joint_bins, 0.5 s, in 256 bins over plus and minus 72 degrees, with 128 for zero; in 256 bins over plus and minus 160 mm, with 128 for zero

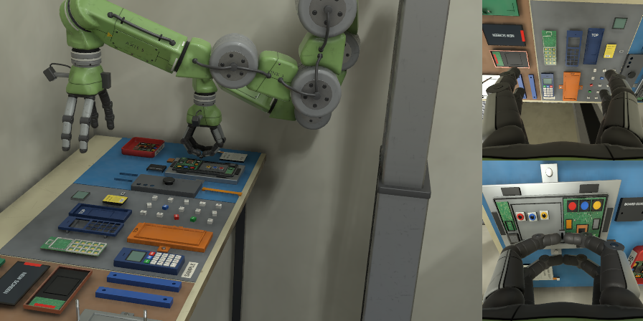R joints -1 -6 11 107 119 149 120, 413 -193 903, 0 0 -100, 100 -1 0, 2, tips 18 -9 131, 18 9 131, -18 7 129, -18 -6 130. L joints 11 3 92 18 120 147 -160, 541 284 1110, 0 0 -100, 0 -100 0, 126, tips 18 74 147, 18 -74 147, -18 -74 147, -18 74 147. Torso joints 813. Base. Camera -27 1606 1616, 17 -92 -37, -98 -20 4

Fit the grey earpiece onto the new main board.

126 144 124 114 134 120 135 0 128 128 128 128 128 128 128 128 128 128 128 128 128 127 129 128 128 128 128 255 128 128 128 128 128 128 128 128 128 128 128 128 128 128 128 128
